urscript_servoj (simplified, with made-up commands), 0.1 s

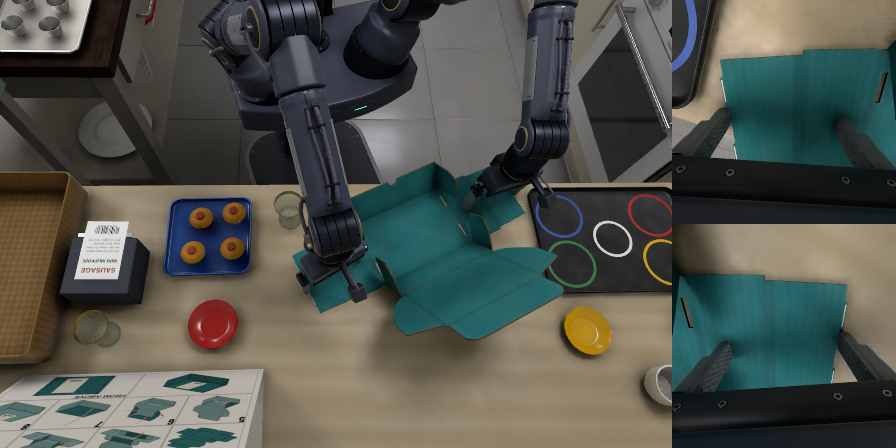R joints -26 56 -36 72 11 62 -16, 579 -153 14, -2 2 -100, 23 -97 -3, 110. L joints 9 40 11 87 -31 59 20, 524 233 14, -2 -3 -100, 4 -100 3, 110. Torso joints 480. Base. Camera 834 -274 875, -37 17 -91, 32 94 5
right: servoj([-0.4539, 0.9704, -0.6213, 1.2485, 0.1999, 1.0752, -0.2726])
right: rq_move(0)
left: servoj([0.1584, 0.6993, 0.1996, 1.5141, -0.5342, 1.0277, 0.3406])
left: rq_move(0)
set_torso([0.480])
set_base([0.000, 0.000, 0.0000])

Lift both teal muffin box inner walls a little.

right: servoj([-0.4442, 0.8852, -0.5829, 1.3727, 0.2435, 0.9207, -0.3287])
left: servoj([0.1922, 0.6250, 0.2166, 1.6306, -0.5322, 0.8571, 0.3475])
set_base([0.000, 0.000, 0.0002])
